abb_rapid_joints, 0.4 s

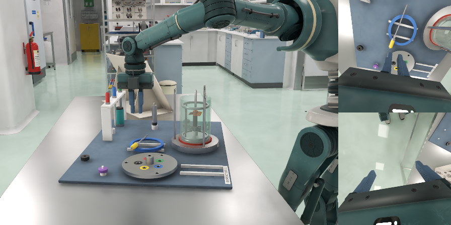R joints 117 30 -97 103 -66 92 -108, 407 -88 378, 0 0 -100, 0 100 0, 110. L joints 46 103 -70 81 -76 69 -59, 269 661 170, 0 -1 -100, -59 -81 0, 15. Torso joints 468. Base. Camera -744 1142 474, 83 -49 -27, -51 -86 0
T_ROB_R: MoveAbsJ [117.2,30.3,-96.5,103.4,-65.5,91.9,-107.8], vmax, fine, tool0;
T_ROB_R: g_MoveTo 110.0;
T_ROB_L: MoveAbsJ [45.7,103.1,-70.1,81.1,-76.2,68.6,-58.9], vmax, fine, tool0;
T_ROB_L: g_MoveTo 15.0;
Set_torso [467.6];
Set_base [0.0,0.0,0.0];

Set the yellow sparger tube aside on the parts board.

T_ROB_L: MoveAbsJ [41.2,95.0,-76.8,73.2,-74.5,57.4,-71.0], vmax, fine, tool0;
Set_base [0.2,-0.1,0.0];
